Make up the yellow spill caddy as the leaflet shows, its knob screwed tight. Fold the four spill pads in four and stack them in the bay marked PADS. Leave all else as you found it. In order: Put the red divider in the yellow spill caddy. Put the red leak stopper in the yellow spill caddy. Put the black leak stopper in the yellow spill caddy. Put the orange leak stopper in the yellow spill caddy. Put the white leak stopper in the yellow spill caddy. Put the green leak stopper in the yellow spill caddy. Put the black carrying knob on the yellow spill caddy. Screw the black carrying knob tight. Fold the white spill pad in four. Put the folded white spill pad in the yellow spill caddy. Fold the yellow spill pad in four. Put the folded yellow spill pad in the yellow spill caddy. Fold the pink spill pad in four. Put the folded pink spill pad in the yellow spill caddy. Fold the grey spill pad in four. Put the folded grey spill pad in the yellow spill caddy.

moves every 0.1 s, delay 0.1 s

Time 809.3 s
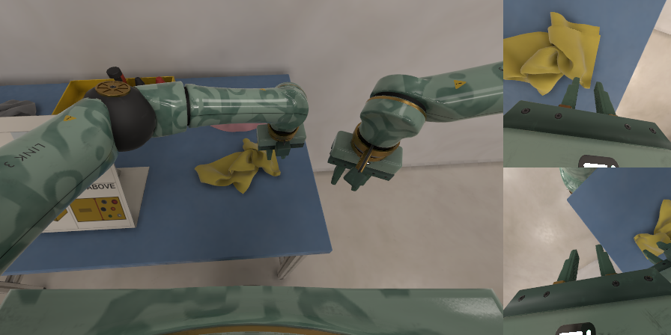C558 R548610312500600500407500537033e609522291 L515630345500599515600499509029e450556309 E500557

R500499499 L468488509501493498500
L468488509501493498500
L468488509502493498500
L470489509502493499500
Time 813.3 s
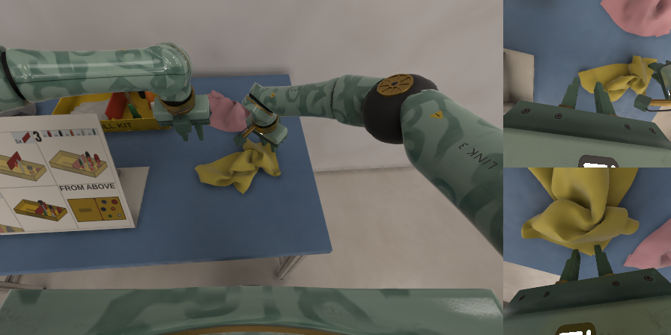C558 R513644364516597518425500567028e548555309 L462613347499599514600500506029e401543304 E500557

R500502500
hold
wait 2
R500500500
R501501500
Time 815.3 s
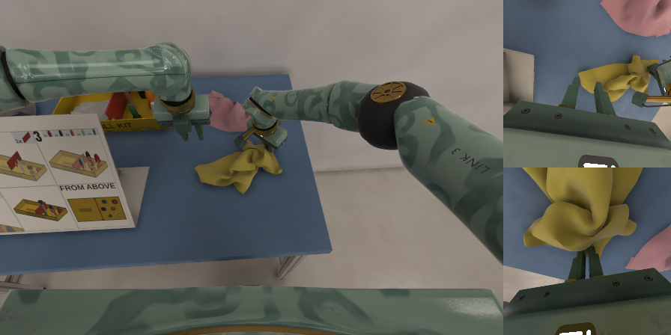C558 R513646365516597518426500567003e547557308 L462613347499599514600500506029e401543304 E500557

R501502500
hold
hold
R501502500500500500495
hold
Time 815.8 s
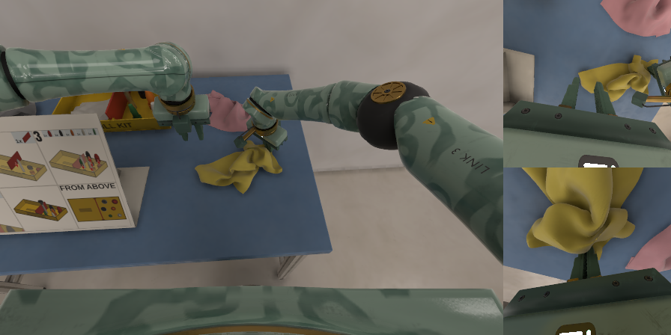C558 R513646365516597519426499567002e547557308 L462613347499599514600500506029e401542304 E500557

hold
R501501499
hold
R500502500
hold
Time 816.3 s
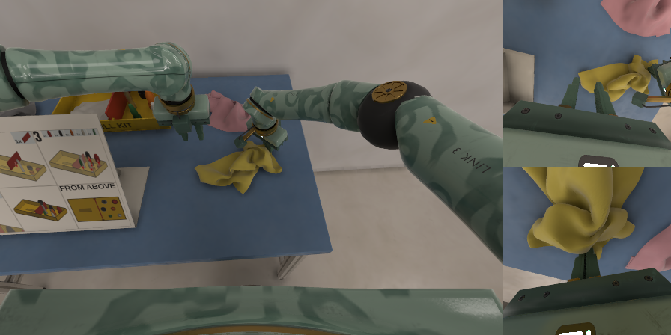C558 R513646365516597519426499567002e547557308 L462613347499599514600500506029e401542304 E500557

hold
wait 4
R501496498500501501500
R501491497499502501500
R502487496498503502500
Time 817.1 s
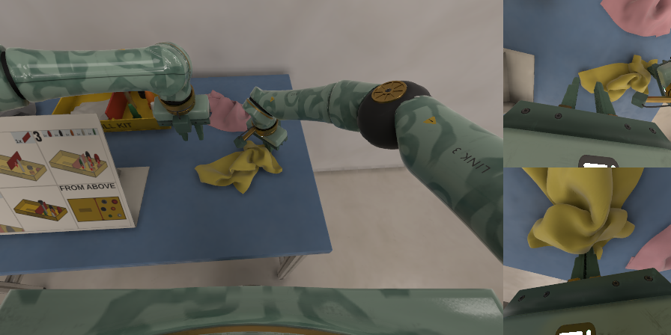C558 R513645364516597518426499568002e548556309 L462613347499599514600500506029e401542304 E500557

R503484494498505503500
R504482492498508504500
R505483491498510504500
R505485490499511504500
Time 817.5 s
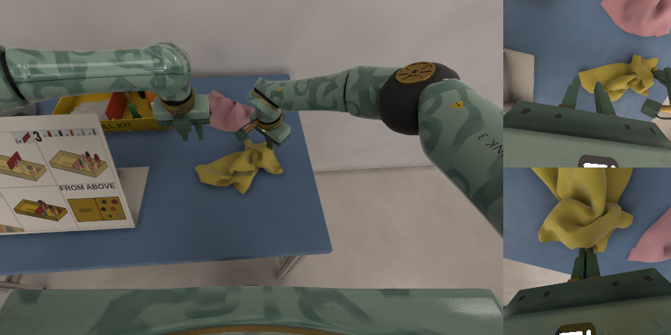C558 R514639362513598515432498573002e554551310 L462613347499599514600500506029e401542304 E500557

R505485490499511504500
R506486490499511504500
R507487490499511504500
R506488491499511504500
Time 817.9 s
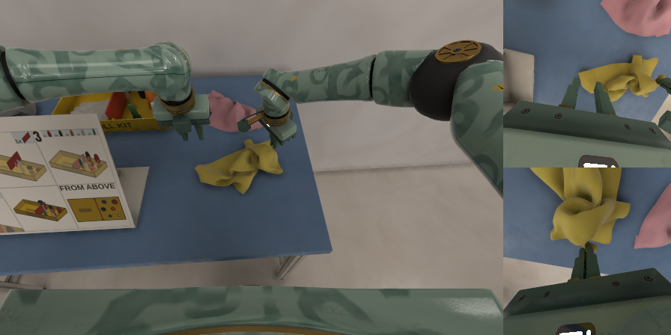C558 R517633358509599512445495583002e562545311 L462613347499599514600500506029e401542304 E500557

R505488492499510503500
R504491494499508502500
R503493496499505502500
R501496497
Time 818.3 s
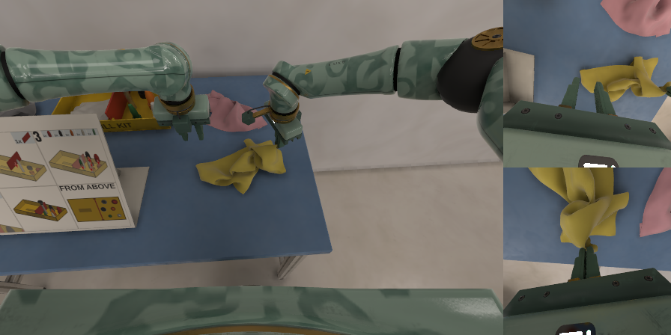C558 R519628355506599510458493591002e569542311 L462613347499599514600500506029e401542304 E500557

hold
R500500499500501500500
hold
hold
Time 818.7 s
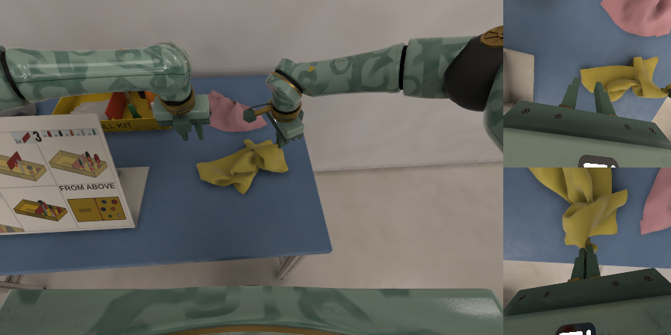C558 R519627354505599509460493592002e570541311 L462613347499599514600500506029e401542304 E500557

hold
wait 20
R500499497500503500500
R501498493499506501500
R502497490499509501500
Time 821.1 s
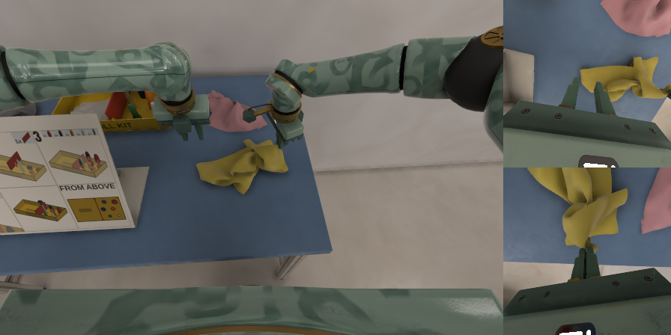C558 R519627353505599509463493593002e570541311 L462613347499599514600500506029e401542304 E500557

R502496487498512501500
R502496485498514501500
R502496484498515502500
R502496483498515502500
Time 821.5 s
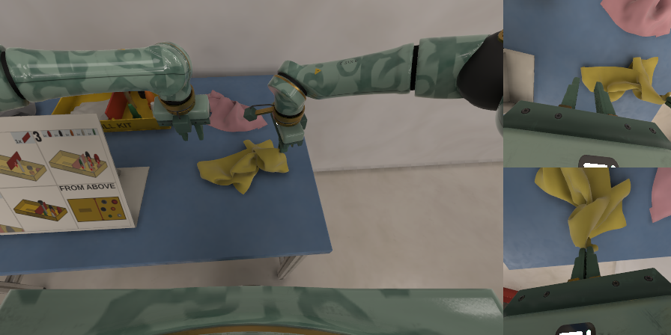C558 R520626348504600506481495598002e573540310 L462613347499599514600500506029e401542304 E500557

R502496483498515501500
R502495483498515501500
R502496483498516502500
R502497483498516502500
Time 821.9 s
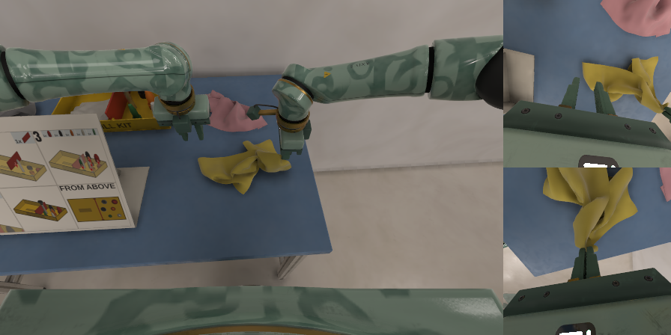C558 R521624340502600503505497600002e578540309 L462613347499599514600500506029e401542304 E500557

R502498483498515501500
R500500483498515501500
R500503484499515500500
R500505484500516500500
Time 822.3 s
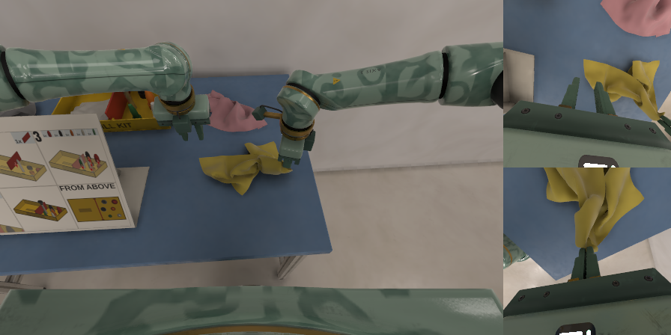C558 R521624333500600500528500596002e582540308 L462613347499599514600500506029e401542304 E500557

R499505484500516500500
R499505484500515500500
R499505484500515500500
R499505484500516500500
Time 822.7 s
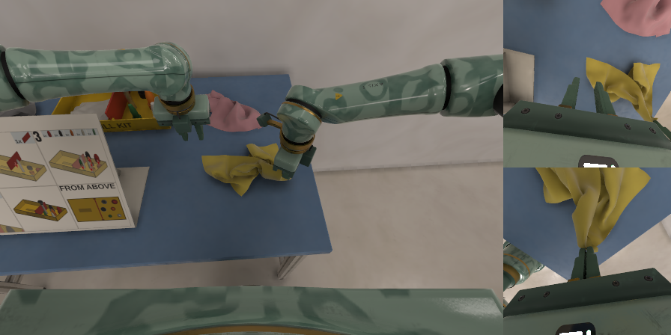C558 R521626326500600500550500587002e584543307 L462613347499599514600500506029e401542304 E500557

R499505484500516500500
R499506484500515500500
R499506484500515500500
R498505483500516500500
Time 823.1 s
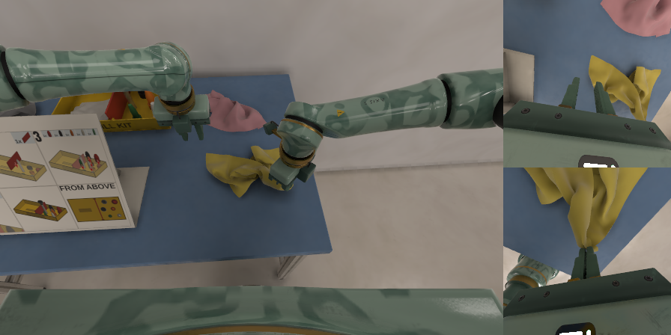C558 R520629320500600500569500573002e586547306 L462613347499599514600500506029e401542304 E500557

R498506483501516500500
R497507483502515500500
R496508482502515501500
R495508481502515501500
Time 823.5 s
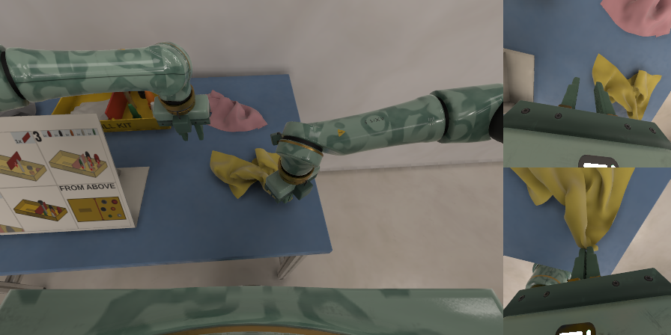C558 R519632312499600502584499554002e587551305 L462613347499599514600500506029e401542304 E500557

R495508481503516501500
R495509481503516501500
R495508482503515501500
R495508483503514500500
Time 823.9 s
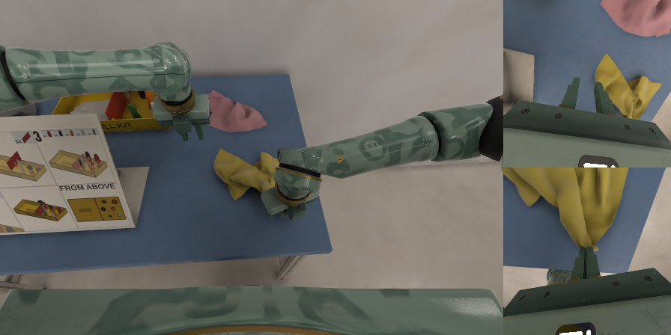C558 R516636304499600506594499533002e586557303 L462613347499599514600500506029e401542304 E500557

R496507484502512500500
R497505487502510501500
R498504491501507501500
R499502495500504500500
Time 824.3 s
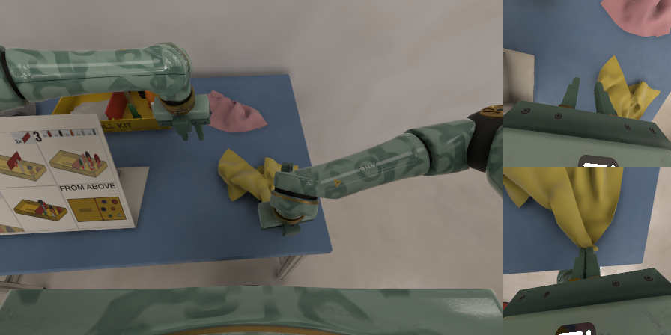C558 R515639298499599510599499516002e584563302 L462613347499599514600500506029e401542304 E500557

hold
hold
hold
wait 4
R504500498501501501500 L507501500500502500500
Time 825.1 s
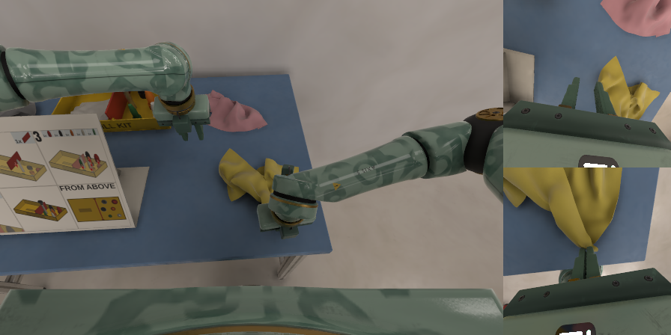C558 R515639298499600510599499514002e584564302 L462613347499599514600500506029e401542304 E500557

R509500497501502501500 L514502499501505500500
R515499496501503502500 L522503499501507499500
R518499495501503502500 L528504499501508499500
R520500494501504502500 L533505499502509499500
